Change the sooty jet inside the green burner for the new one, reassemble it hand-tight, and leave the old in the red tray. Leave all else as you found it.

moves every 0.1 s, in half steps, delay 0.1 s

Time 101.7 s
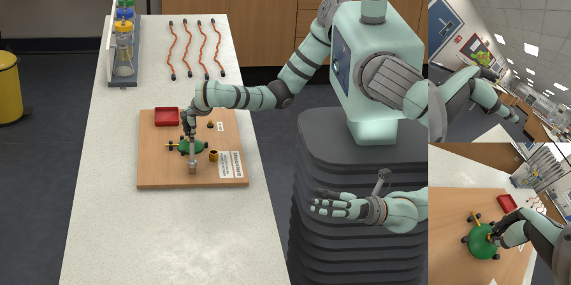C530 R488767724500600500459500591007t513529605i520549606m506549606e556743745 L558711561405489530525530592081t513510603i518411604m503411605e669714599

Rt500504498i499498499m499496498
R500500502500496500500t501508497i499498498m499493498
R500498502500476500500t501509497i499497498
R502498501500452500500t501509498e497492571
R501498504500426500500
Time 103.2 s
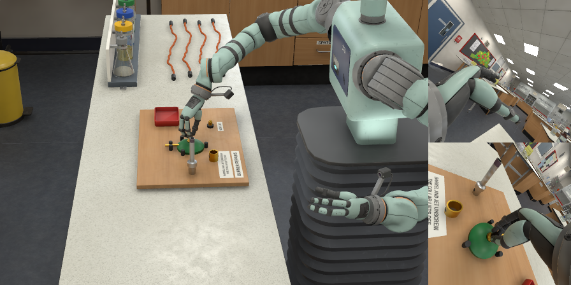C530 R488767724501600501442501419004t512531604i521547605m506549606e547706797 L558711561405489530525530592081t513510603i518411604m503411605e669713599

R497498503498400500500
R498498500498398499500
R498498500498398499500
R498498499498398500500
R500498498500398500500
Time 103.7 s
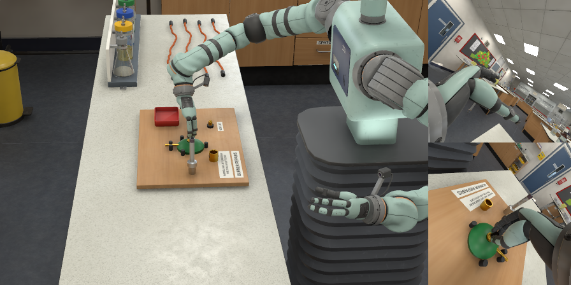C530 R487767725500600500534500406004t513531604i521547605m506549606e536706784 L558711561405489530525530592081t513510603i518411604m503411605e669713599

R500498498502398500500
R500498498500398500500
R500498498500398500500
R501498498502398500500
R501498498502398501500
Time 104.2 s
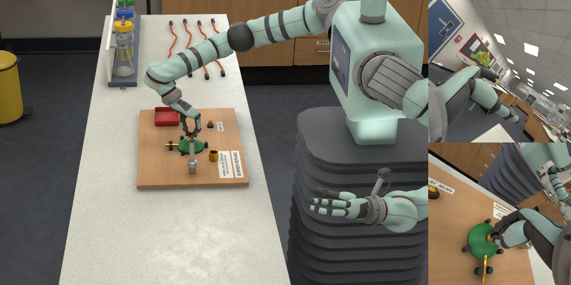C530 R487767725500600500594499465004t513531604i521547605m506549606e526705765 L558711561405489530525530592081t513510603i518411604m503411605e669714599

R501498498500400502500e485488446
R502498500500414500500
R502498500502432500500t500509497i499497499m499494497
R500498500502460500500t500503499i499499500m500498499
R500498500500486500500t500499500i500501500m500501500
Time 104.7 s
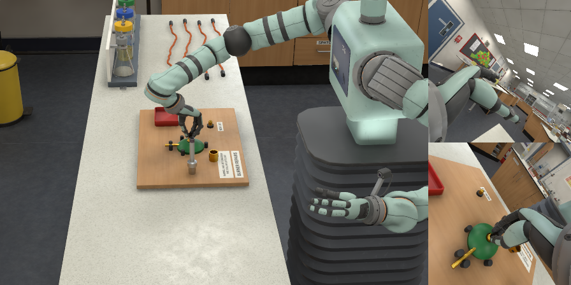C530 R487767724500600501590499543005t513530604i521548605m505549606e522702752 L558711561405489530525530592081t513510603i518411604m503411605e669713599

Ri500501500m500501500
Rt500498500i500501500m500502500
Rt500498500i500502500m500502500
Rt500497500i500503500m500504500
Ri500503500
hold
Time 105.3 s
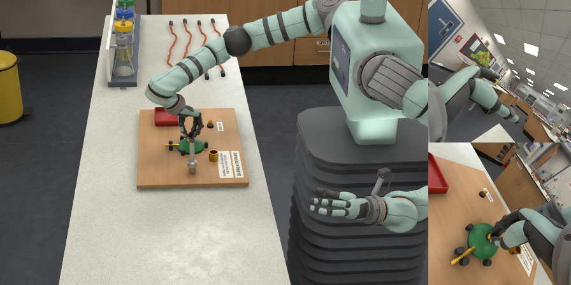C530 R487767724500600500590500544011t513528604i521550605m506552606e522703752 L558711561405489530526530592081t513510603i518411604m503411605e669713599

R502496501
Rm500500499
hold
Rm500499499
Ri499501500
hold
R502498501500502500500t500497500i499503500m500502500
R502498501500522500500t500496500i500503500m500503500
R500498502500550500500t500497500
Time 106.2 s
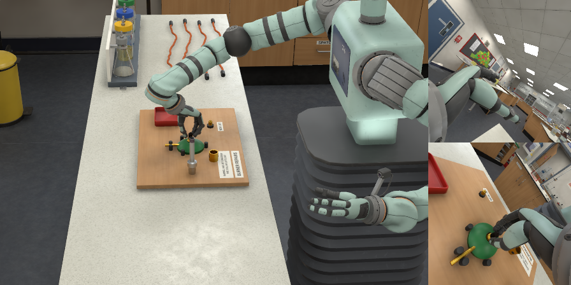C530 R487767724500600500590500543015t513526604i520554605m506554605e522703752 L558711561405489530526530592081t513510603i518411604m503411605e669713599

R501496504500574500500
R503496503500592500500
R501498504499598502500
R501498506499600502500
R503498503498602500500
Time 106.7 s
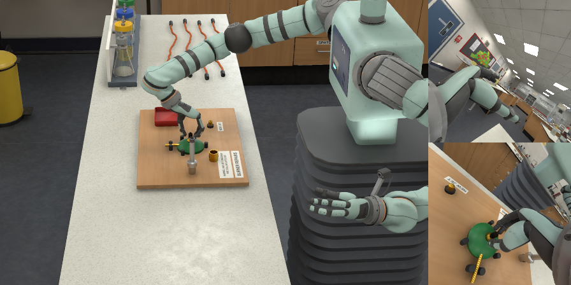C530 R487767724500600501593501464021t513523604i520556605m506556605e525704765 L558711561405489530526530592081t513510603i518411604m503411605e669713599

R503498503498600500500
R503496503498600500500e547504589
R504496501498602500500
R504498501498602500500
R502498501498600500500
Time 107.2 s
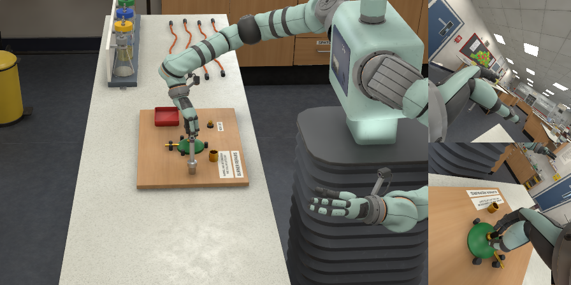C530 R487767725500600501522501402021t513523604i520556605m506556605e538705788 L558711561405489530526530592081t513510603i518411604m503411605e669713599

R502498501500600500500
R504498501500600502500
R506498499499598502500e534508529
R507496496496596501500
R501496498498598500500e529562493
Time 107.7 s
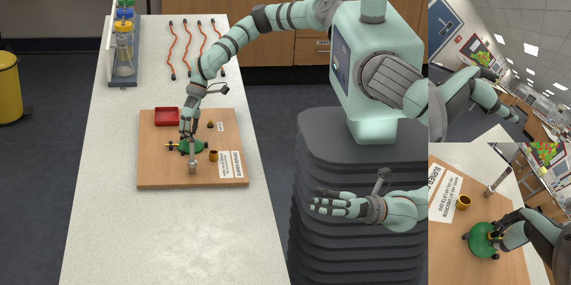C530 R488767725501600501433501426021t513523604i520556605m506556605e547705798 L558711561405489530526530592081t513510603i518411604m503411605e669713599

R498496499500600502500
R498498500500602502500
R500498500502602501500
R500498500502602501500
R500498500502602501500
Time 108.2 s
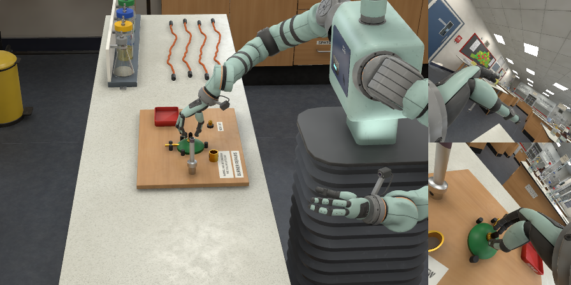C530 R488767724501600499401501513021t513523604i520556605m506556605e549725784 L558711561405489530525530592081t513510603i518411604m503411605e669714599

R500498500504602499500
R500496498504600499500t500502500i500498500m500499500
R501496498502586500500t500505500i500495500m500495500e538570344
R504500499504570499500t500505500
R506504501503542497500t500505500i500495500m500495500
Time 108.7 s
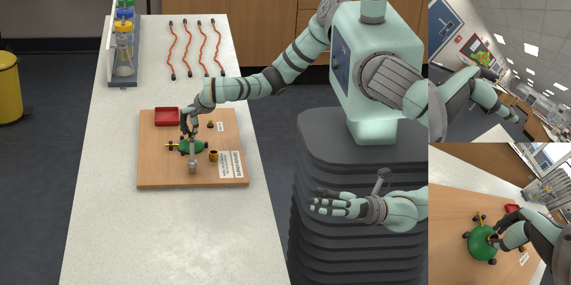C530 R487766724499600498442501582018t513524604i520554605m506555605e554741756 L558711561405489530525530592081t513510603i518411604m503411605e669714599

R504502501504514499500t500504500i500495500m500495500e510506465
Rt500504500i500495500m499500500
Rt500504500i500494500m500501500
Rt500502499i500499499m500498499
R502500501500498500500t500506498i499497499m500495499
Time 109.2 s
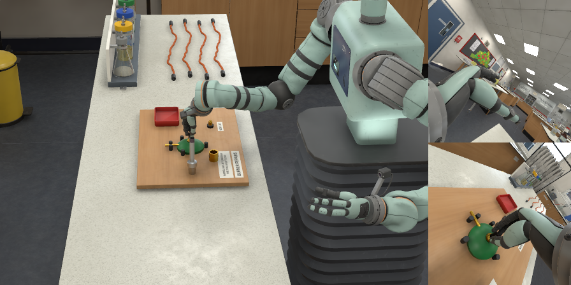C530 R488767724499600500459500591007t513529605i521548606m505551605e556743744 L558711561405489530525530592081t513510603i518411604m503411605e669713599

R500498502500480500500t500508497i499497498m500495498
R500498502500454500500t500507498m500496499
R501498504498428500500i499495498
R501498504500408498500t500508497m500496498
R503498503500400498500t501509497m500495498
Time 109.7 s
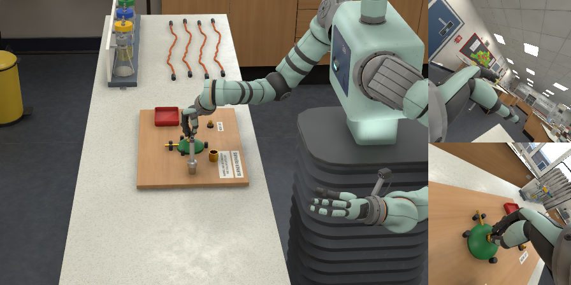C530 R488767724499600500425499567005t513530604i520547605m506549605e553737768 L558711561405489530526530592081t513510603i518411604m503411605e669713599

R503498503500398498500t501510496i498495498
R501498504500398498500
R500498502498398499500t500510497
R500498502498398499500
R500498502500398498500
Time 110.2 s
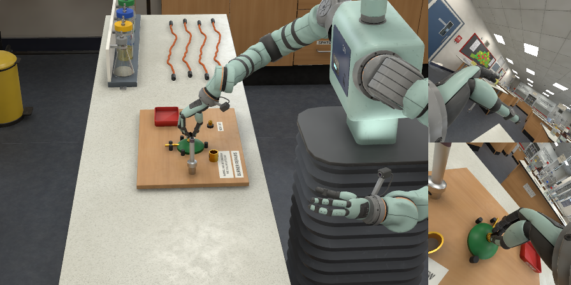C530 R488767724500600501403500476005t513531604i520548605m506550605e552717794 L558711561405489530526530592081t513510603i518411604m503411605e669713599

R500498502500398498500
R499498502498398499500
R497498505498400499500m499493497
R497498503498400500500
R498498500498398500500
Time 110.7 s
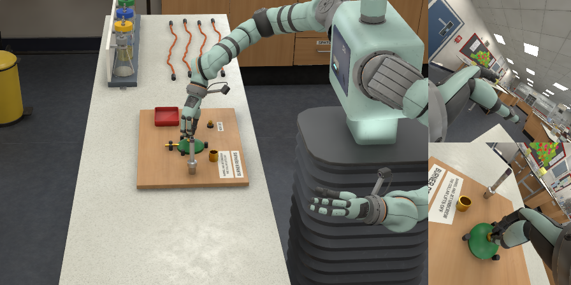C530 R488767725501600501456501410005t513531604i520548605m506550605e545704796 L558711561405489530525530592081t513510603i518411604m503411605e669713599

R498498499498398500500
R498498499500398498500
R497498497500396498500
R499498496500396500500
R499496496500398500500
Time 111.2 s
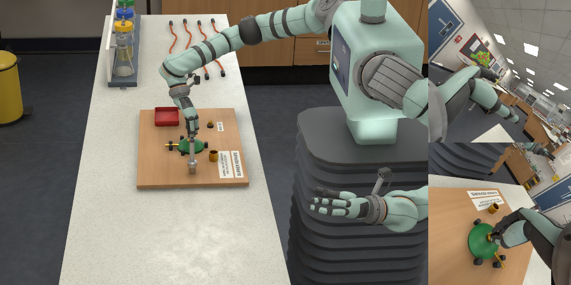C530 R488767725500600500550500413005t513531604i520548605m505549605e533706780 L558711561405489530525530592081t513510603i518411604m503411605e669713599

R499496496500398500500
R501498498500398500500
R501498498500398502500
R501496498502398501500e484486442
R501496498502410500500
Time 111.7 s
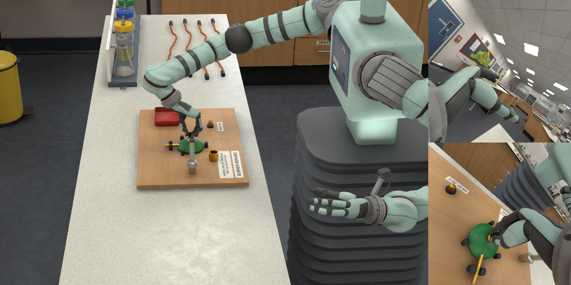C530 R487767725500600500600500502005t513531604i519547605m505549605e523703755 L558711561405489530525530592081t513510603i518411604m503411605e669713599

R501498498500430500500t500508497i500496499m500496498
R502498500500458500500t500503499i500498499m500498499
R502496500500484500500t500499500i499500500m500501500
Rt500499500i499501500
R502498500500498500500t500498500i500502500m500502500
